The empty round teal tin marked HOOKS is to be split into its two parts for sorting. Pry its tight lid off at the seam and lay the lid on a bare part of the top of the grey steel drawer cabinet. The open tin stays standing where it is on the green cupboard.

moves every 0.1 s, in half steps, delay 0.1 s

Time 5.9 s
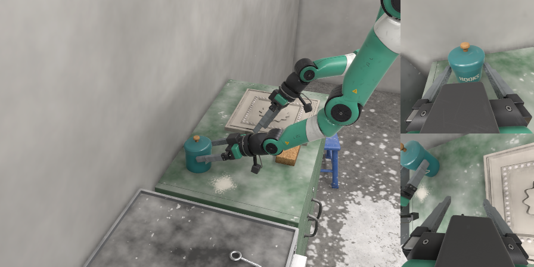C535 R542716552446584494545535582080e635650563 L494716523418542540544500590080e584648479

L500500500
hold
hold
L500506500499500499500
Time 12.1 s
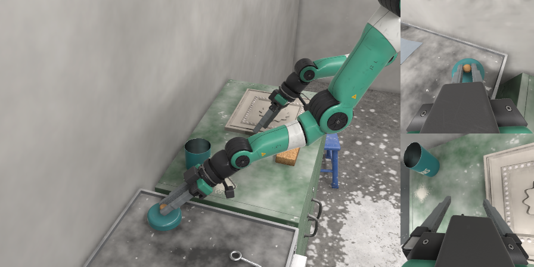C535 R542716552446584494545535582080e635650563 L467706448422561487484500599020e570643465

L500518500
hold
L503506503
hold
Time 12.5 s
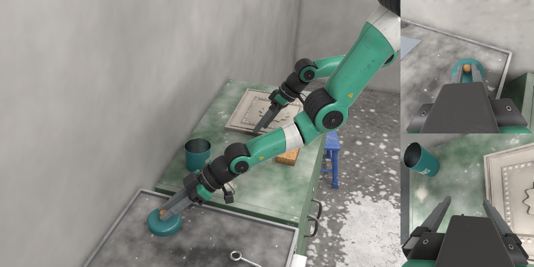C535 R542716552446584494545535582080e635650563 L466709447422561487483500599020e568642464

hold
L503504503501500499510
L503502503501500499522
hold
hold
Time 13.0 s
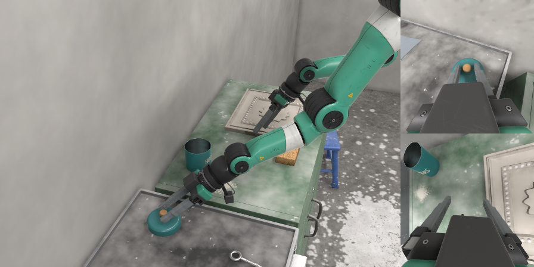C535 R542716552446584494545535582080e635650563 L466709447422561487483500599040e568642464

hold
L503500500500500500522
L510492501
L521480504500500500524
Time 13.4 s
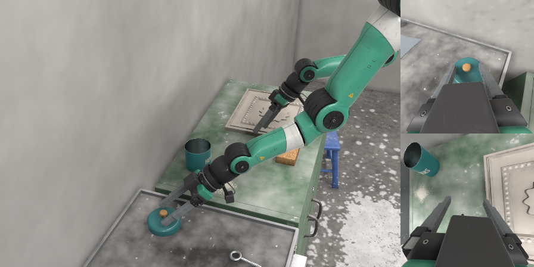C535 R542716552446584494545535582080e635650563 L467709447422561487483500599062e568642464

L540462508
L560448510
L574436513
L579432513
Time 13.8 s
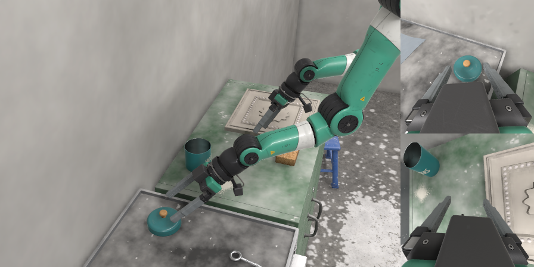C535 R542716552446584494545535582080e634650563 L474702448422561487483500599080e578646466

L569442512
L555456509
L531474505
L514488503
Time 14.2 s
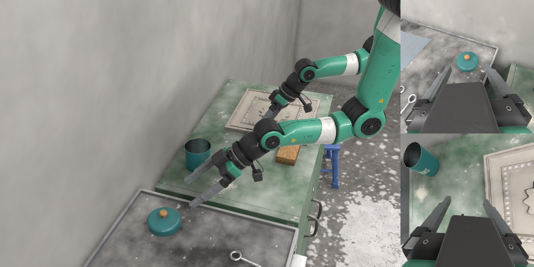C535 R542716552446584494545535582080e634650563 L485693450422561487483500599080e592650468

hold
hold
hold
hold
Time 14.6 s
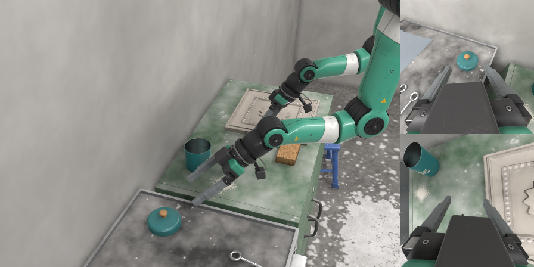C535 R542716552446584494545535582080e635650563 L486692450422561487483500599080e594650469

hold
hold
hold
hold
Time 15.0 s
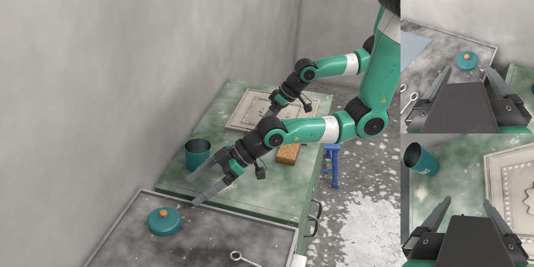C535 R542716552446584494545535582080e635650563 L486692450422561487483500599080e594650469

done
